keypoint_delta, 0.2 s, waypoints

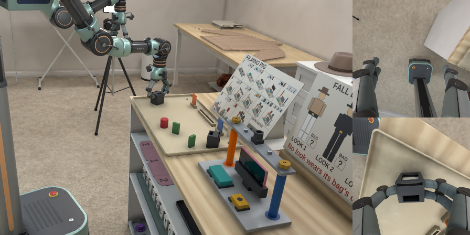R -40 605 1566, 0 100 0, 67 0 74, 41, tips 0 -31 132, 12 28 129, -12 28 129. L -261 426 1867, 0 100 0, 61 0 -79, 126, tips 0 75 145, 12 -74 147, -12 -74 147. Base. Camera 643, 3 41 91, 100 -8 0

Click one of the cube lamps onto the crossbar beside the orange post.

R503482492512501509490500489t500523487i500480492m500481493 L500500500500500500500500500 B500500500
